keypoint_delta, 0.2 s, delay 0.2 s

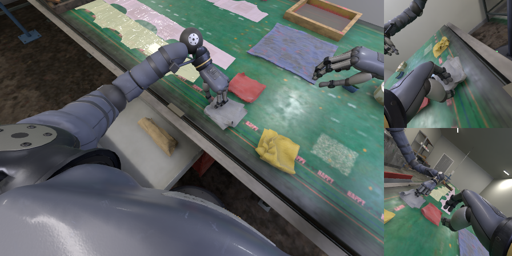R 378 337 339, -51 82 27, -73 -57 38, 21, tips 15 29 124, 23 65 125, 6 65 125, -10 40 66, -21 39 60. L 84 480 366, 10 99 -9, -73 14 67, 19, tips 15 -28 125, 24 -62 125, 6 -62 125, -10 -40 66, -21 -39 59. Base. Head 22 62. Camera 1348, 0 88 47, 100 0 0

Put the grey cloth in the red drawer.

R500500500t500500500i500500500m500500500r500500500l501500499 L503502497514497487489501510t501489497i500506498m500505498r500500495l501500496 B500500500
